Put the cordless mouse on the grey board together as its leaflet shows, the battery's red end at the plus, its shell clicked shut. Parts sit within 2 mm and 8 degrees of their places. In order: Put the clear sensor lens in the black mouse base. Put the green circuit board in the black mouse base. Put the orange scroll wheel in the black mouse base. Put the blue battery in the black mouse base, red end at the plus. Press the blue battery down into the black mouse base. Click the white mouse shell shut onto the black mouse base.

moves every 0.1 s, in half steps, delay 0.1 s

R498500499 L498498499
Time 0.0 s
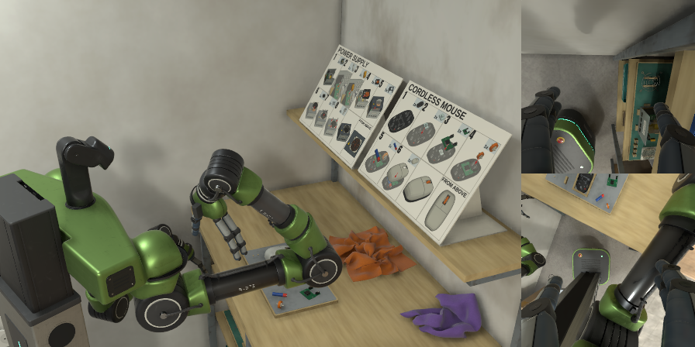C527 R465686537509599512577500436126t500425646i512574647m488574647e524698532 L416836701505599509597493523126t500575645i512426647m488426647e367794612

L492502494498502503500
L481506486494504508500
L466512475489508515500
L456514468486510522500
L455514467486510522500
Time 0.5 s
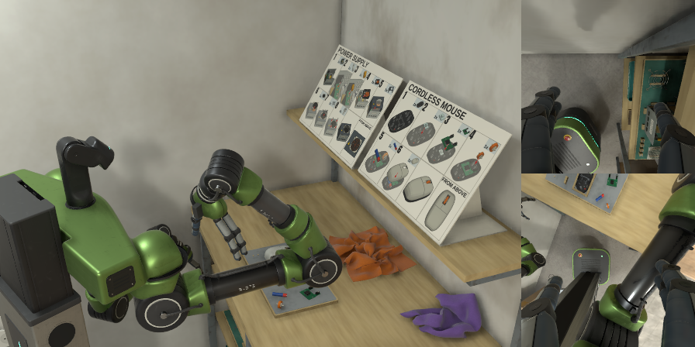C527 R466686537509599512577500436126t500425646i512574647m488574647e524698532 L413837699500600505598499521126t500575645i512426647m488426647e367794612

L461510472487508518500
L474506481492506511500
L485502489495504506500
hold
hold
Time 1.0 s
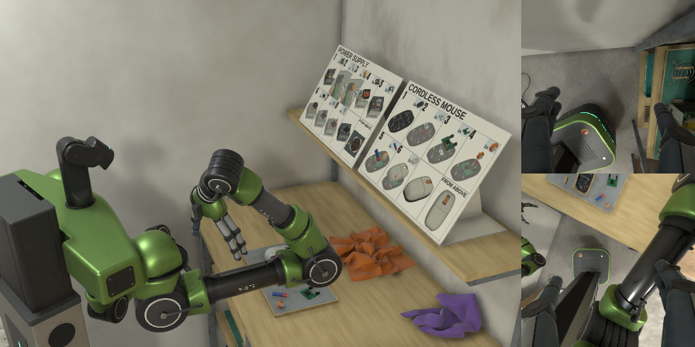C527 R465686537509599512577500436126t500425646i512574647m488574647e524698532 L407839694490599499598510516126t500575645i512426647m488426647e366795611

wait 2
R497496498 L500496500
R497492498e499494502 L500492500e500492503
R497484498e499488502 L498484499e500486503
R498476499e500482503 L498476499e502476501
R498470499e499474504 L498468499e502468501
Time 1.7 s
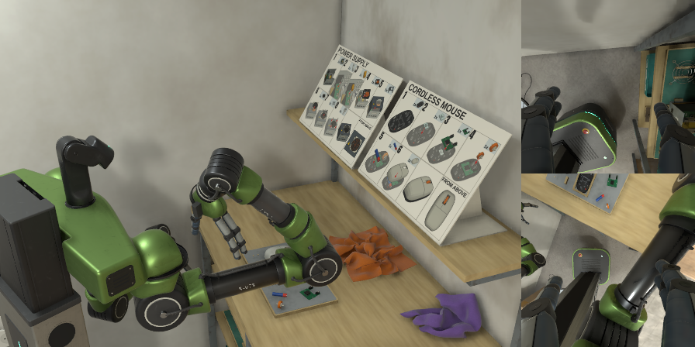C527 R465685537509599512577500436126t500425646i512574647m488574647e524697532 L407838694490599498598511515126t500575645i512426647m488426647e367794612

R498462499e499466504 L498460499e502460501
R498454499e500458503 L498454499e500452503
R498446499e499450502 L498446499e500448503
R497438498e499442502 L498438499e502446504
R497434498e499438502 L500434500e502446504
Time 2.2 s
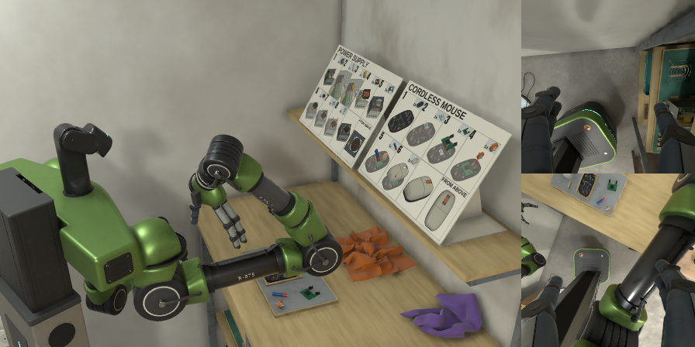C527 R465676537509599512577500436126t500425646i512574647m488574647e524689532 L406830694490599498598511515126t500575645i512426647m488426647e367785612

R497438498e499442502 L500438500e502446504
R498442499e499446504 L500442500e502446504
R498446499e499450504 L498446499e500446503
R498446499e499450504 L498446499e502446501
R498446499e500450503 L498444499e502446501
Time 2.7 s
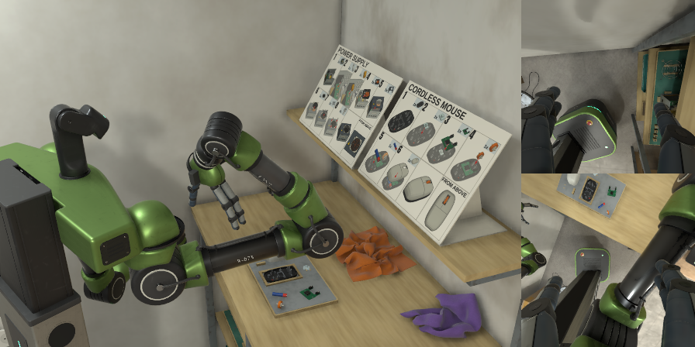C527 R465664537509599512577500436126t500425646i512574647m488574647e524676532 L406817694490599499598511515126t500575645i512426647m488426647e367774612

R498448499e500452503 L498446499e502446501
R498446499e500450503 L498446499e502446501
R498448496e500452503 L498448499e502446501
R497444498e500448503 L498446499e500446503
R497446498e500450503 L500446497e502446501
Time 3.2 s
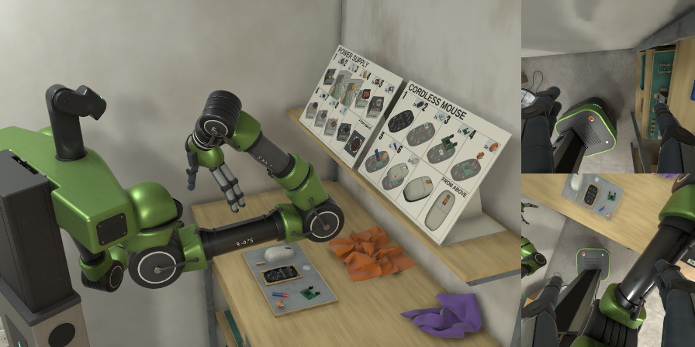C527 R465653537509599512577500436126t500425646i512574647m488574647e524665532 L406806694490599499598511515126t500575645i512426647m488426647e367763612

R498446499e499450504 L500446497e502446501
R498446499e499450504 L498444499e500446503
R498446499e499450504 L500444500e502446504
R497446498e500450503 L500446500e502446504
R497446498e500450503 L498448499e500446503
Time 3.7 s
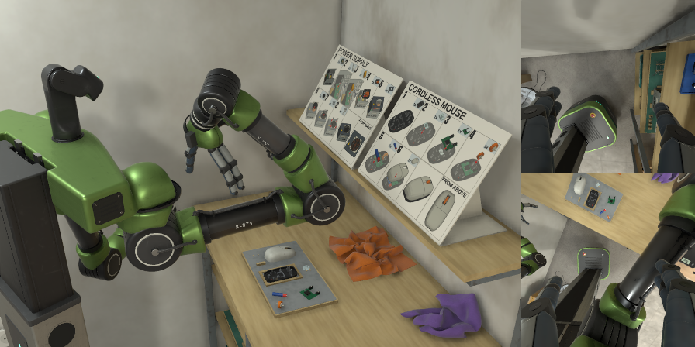C527 R465641537509599512577500436126t500425646i512574647m488574647e524654532 L406795694490599498598511515126t500575645i512426647m488426647e367752612

R497448498e500452503 L498448499e500446503
R498444499e499450504 L498444499e500446503
R498446499e499450504 L498444499e500446503
R498446499e499450504 L498446499e500446503
R497448498e500452503 L498448499e500446503
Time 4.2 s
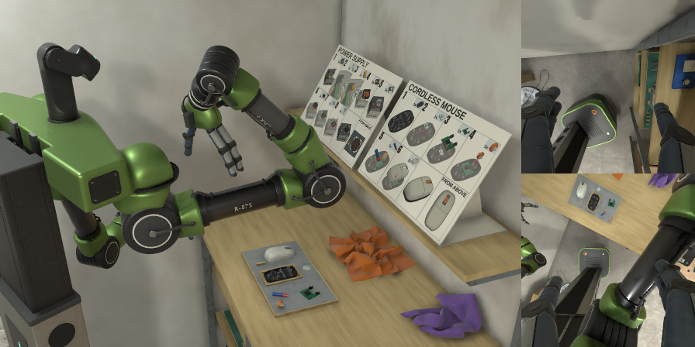C527 R465630537509599512577500436126t500425646i512574647m488574647e524642532 L407783694490599498598511515126t500575645i512426647m488426647e367740612

R497446498e500450503 L498446499e500446503
R498446496e500450503 L498446499e500446503
R500444497e500450503 L498444499e500446503
R498448499e499452504 L498446499e500446503
R498446499e499450504 L498446499e500446503
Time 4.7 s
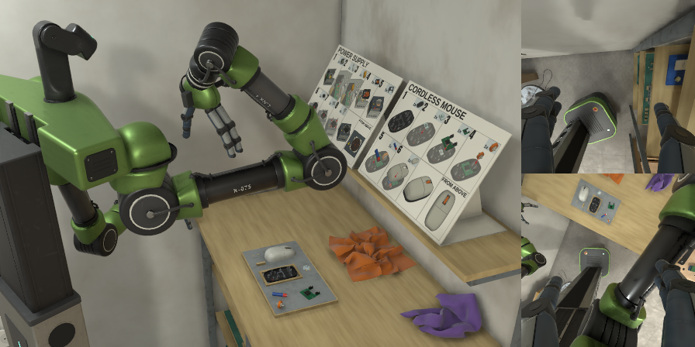C527 R466619537509599511577500436126t500425646i512574647m488574647e524631532 L407772694490599498598511515126t500575645i512426647m488426647e367729612

R497446498e499450504 L498446499e500446503
R497446498e499450504 L498446499e500446503
R497444498e499448504 L498444499e500446503
R497446498e499450504 L498446499e500446503
R497446498e499452504 L498446499e500446503
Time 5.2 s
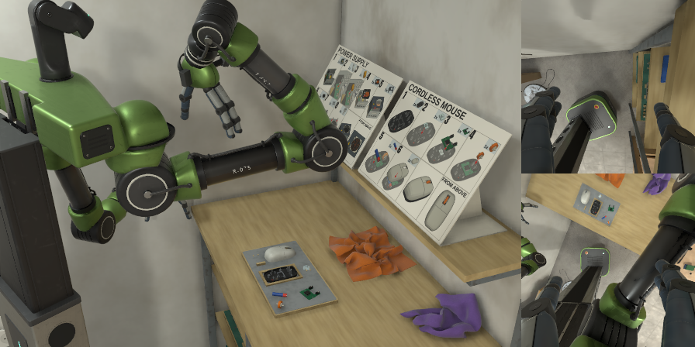C527 R466608537509599511577500436126t500425646i512574647m488574647e524620532 L406761694490599498598511515126t500575645i512426647m488426647e367718612

R497448498e499452504 L498448499e500446503
R498448499e499452504 L498446499e500446503
R498446499e499452504 L498446499e500446503
R498446499e499450504 L498444499e500446503
R497448498e499452504 L498448499e500446503
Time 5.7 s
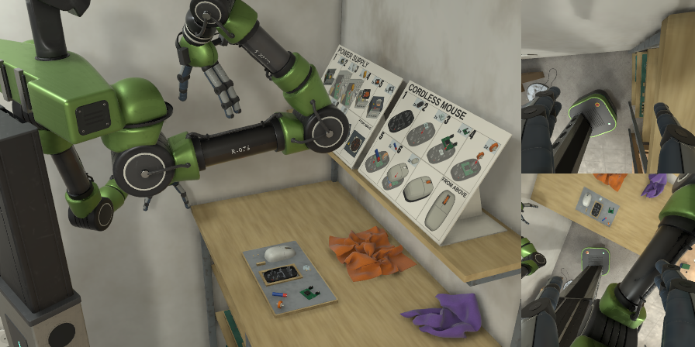C527 R466597537509599512577500436126t500425646i512574647m488574647e524609532 L406750694490599498598511515126t500575645i512426647m488426647e367707612

R497454498e500456503 L498452499e502446501
R497460498e500464503 L498460499e502448501
R497468498e500472503 L498468499e502460501
R497478498 L498478499e502472501
R498486499 L498486499
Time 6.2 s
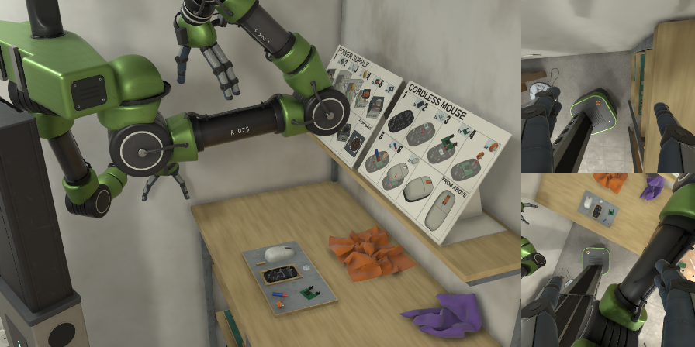C527 R465587537509599512577500436126t500425646i512574647m488574647e524600532 L406741694490599498598511515126t500575645i512426647m488426647e366696612

hold
hold
hold
hold
R507510510508502509500t500505500i500495500m500495500
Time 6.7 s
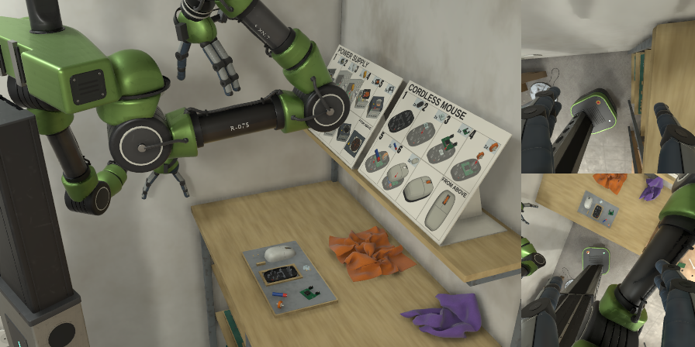C527 R466586537509599511577500436126t500425646i512574647m488574647e524598533 L407739694490599498598511515126t500575645i512426647m488426647e366695612

R523524529517506520500t500512500i500488500m500488500
R551550559532514538500 L500498497
R576572583544522552500t500511499i500490499m500490499
R590592593552530558500t500511499i500489499m500489499
R596600595556536559500t500511500i500489500m500489500
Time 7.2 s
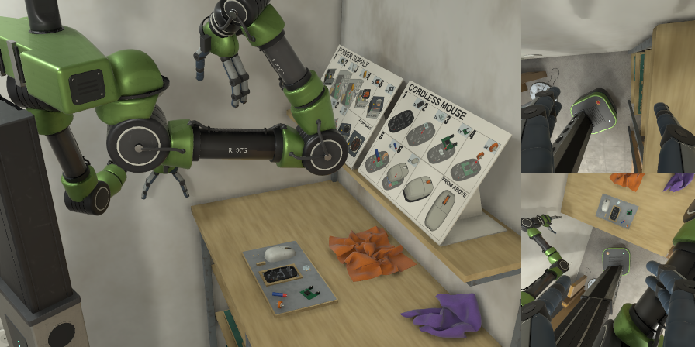C527 R474594548489595529568529433104t500439646i512560647m488560647e524621527 L406739694490599498598510515126t500575645i512426647m488426647e366695611

R595608594556540556500t500512500i500488500m500488500
R590614593557544554500t500513500i500487500m500487500
R586624595554548552500t500512500i500488500m500488500
R583634596551552549500t500512500i500488500m500488500
R576644596546556546500t500512500i500488500m500488500
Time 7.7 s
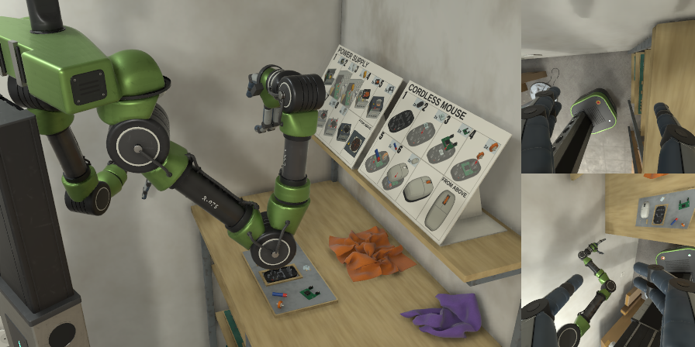C527 R493617569469565569526576440067t500457645i512542646m488542646e497673517 L407739694490599499598510515126t500575645i512426647m488426647e366695611

R569652595542558544500t500512500i500488500m500488500
R559658593536560539500t500512500i500488500m500488500
R551662589530560537500t500512500i500488500m500488500
R545666585523560537500t500512500i500488500m500488500
R541670580517562535500t500512500i500488500m500488500
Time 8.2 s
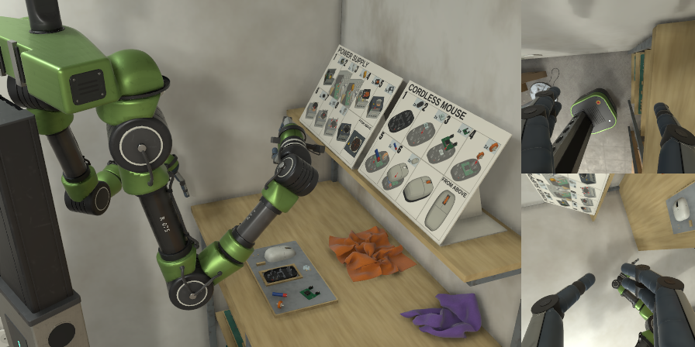C527 R507648590486535593480591463033t500475646i512525647m488525647e450696512 L407739694490599499598511515126t500575645i512426647m488426647e366695611

R541674570510562534500t500502500i500499500m500499500
R541676562504562535500t500508497i500494498m500494498
R543678554497562535500t500504500i500496500m500496500
R543680546490562537500t500508498i500494499m500494499
R535652533488552531500t500513494i500489496m500489496
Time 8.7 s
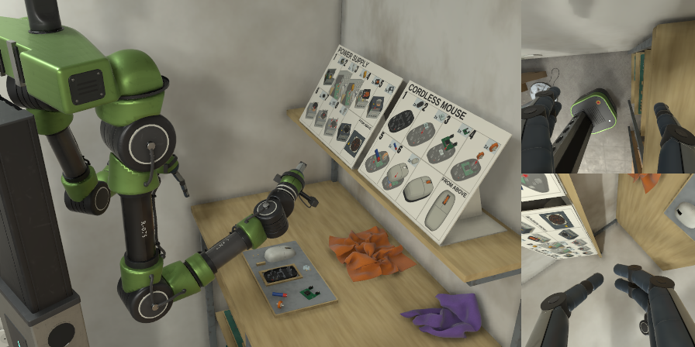C527 R517683605519531593446583484012t500486645i512515646m488515646e427697504 L406739694490599498598510515126t500575645i512426647m488426647e367695612

R521604518489536522500t500500501i500498501m500498501
R511562508492522514500t500502499i500497499m500497499
R508538503494514508500t500506498i500494498m500494498
R505528504495510506500t500496502i500502501m500502501
R506526502496508505500t500494503
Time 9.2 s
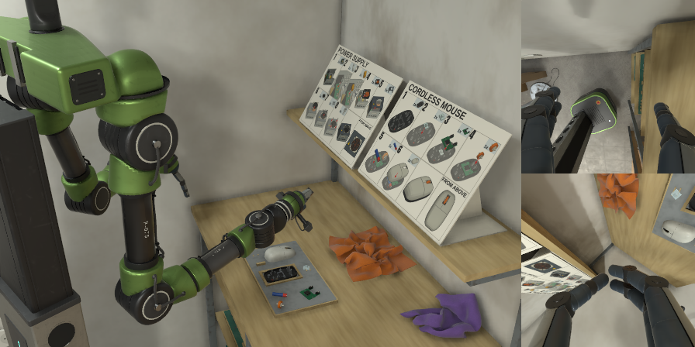C527 R522702608534540585433574492000t500494642i512507644m488507644e427697502 L407739694490599498598510515126t500575645i512426647m488426647e367695612

R505528504497508508500
R505528504495508506500
R505528504494508508500
R506526502494508508500
R506526502494508508500
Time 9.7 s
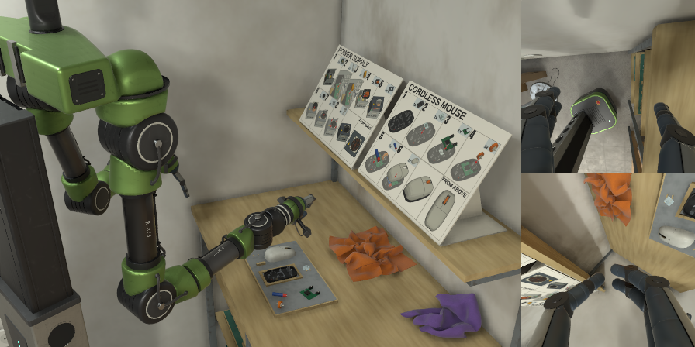C527 R523708609537544582429570495009t500487645i512512646m488512646e428697502 L407739694490599498598510515126t500575645i512426647m488426647e367695612

R504526501494508508500
R503526502495508506500
R510552507491516513500
R517600515480530527500
R516644522466542542500
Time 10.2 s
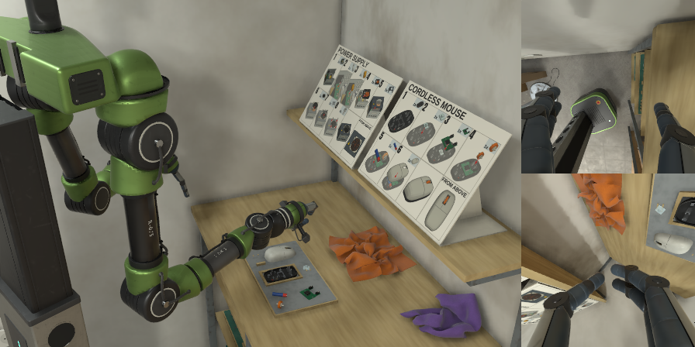C527 R525716610540550577424565497009t500486645i512512646m488512646e429698504 L406739694490599499598510515126t500575645i512426647m488426647e367695612

R509668524454550553500
R497658525449546557500
R485628524450538555500
R479588519459528546500
R479554515470518535500
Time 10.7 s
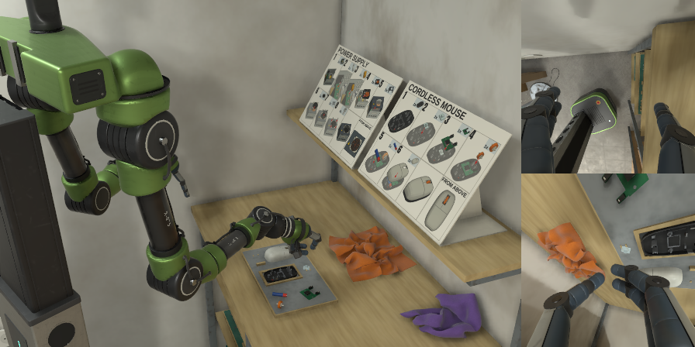C527 R526748615535583543407535509009t500486645i512512646m488512646e441697519 L407739694490599498598511515126t500575645i512426647m488426647e367695612

R484528508481510523500
hold
hold
hold
hold
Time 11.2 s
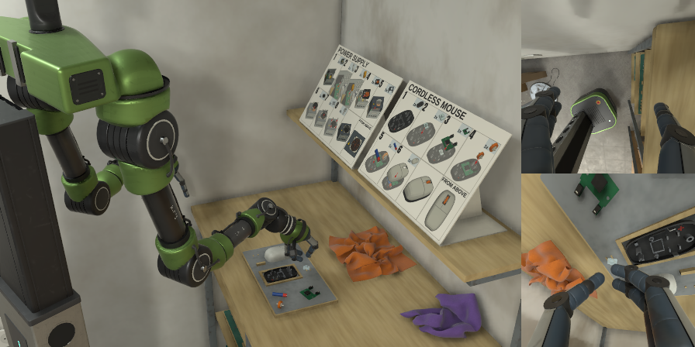C527 R523753617526591531403523511009t500486645i512512646m488512646e446694528 L406739694490599498598510515126t500575645i512426647m488426647e366695611

hold
hold
R500498497
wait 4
R500498497
R499498494
hold
hold
R500498497
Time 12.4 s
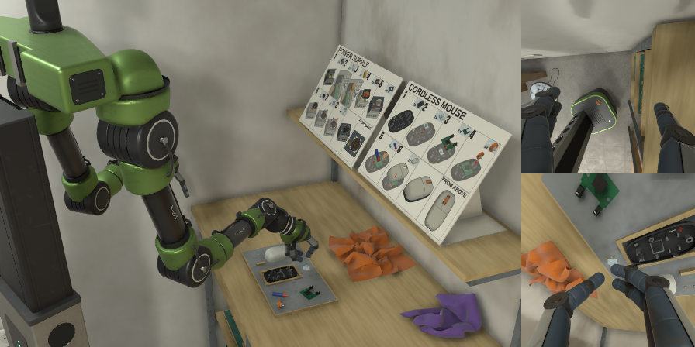C527 R524753616526591531403523511009t500486645i512512646m488512646e446695528 L406739694490599498598510515126t500575645i512426647m488426647e366695611

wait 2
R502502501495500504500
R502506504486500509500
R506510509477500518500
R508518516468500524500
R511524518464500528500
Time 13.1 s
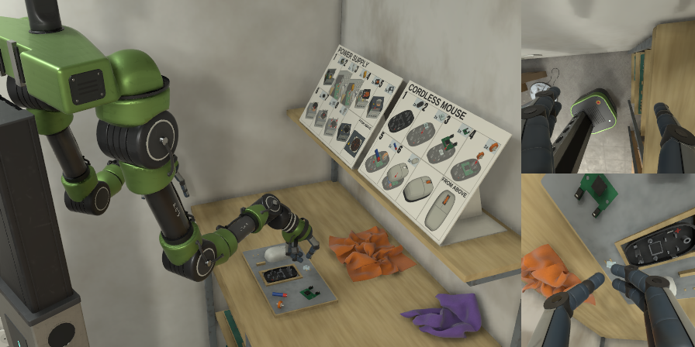C527 R524755617520595523402518509009t500486645i512512646m488512646e449693532 L406739694490599499598510515126t500575645i512426647m488426647e366695611

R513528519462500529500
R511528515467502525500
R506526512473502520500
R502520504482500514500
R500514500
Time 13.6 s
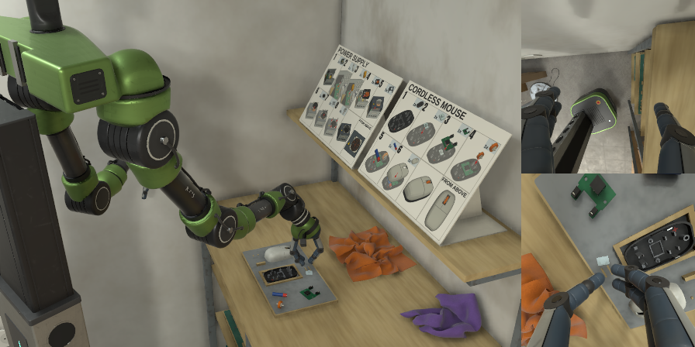C527 R526761621502600500400502508009t500486645i512512646m488512646e461683551 L407740694490599498598511515126t500575645i512426647m488426647e366695611

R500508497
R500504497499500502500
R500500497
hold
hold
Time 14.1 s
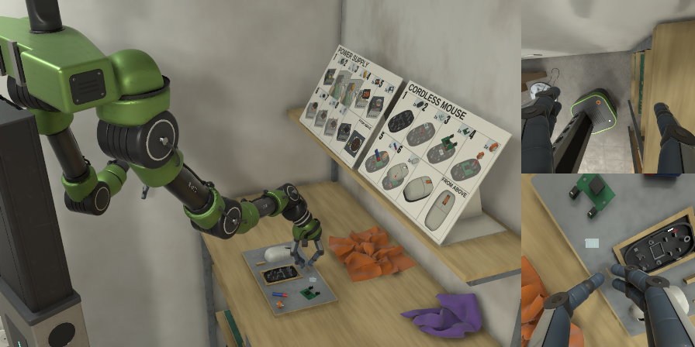C527 R526763621499600497400500508009t500486645i512512646m488512646e464679555 L406739694490599498598510515126t500575645i512426647m488426647e366695611

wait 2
R499494494505500496500t500498500i500502500m500502500
R500490490509500492500
R501486481520498483500
R504484471529496474500
R506488458533496472500
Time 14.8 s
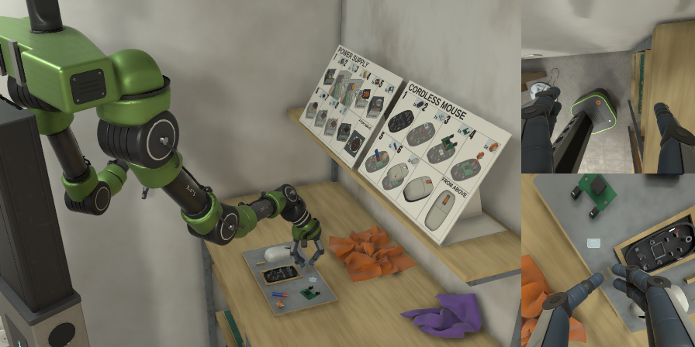C527 R526762620504600501400503507012t500485645i512514646m488514646e461683550 L406739694490599498598510515126t500575645i512426647m488426647e366695611

R507490450528496476500
R511494448512494491500
R513500452494494505500
R515504459476496519500
R514510468467498525500
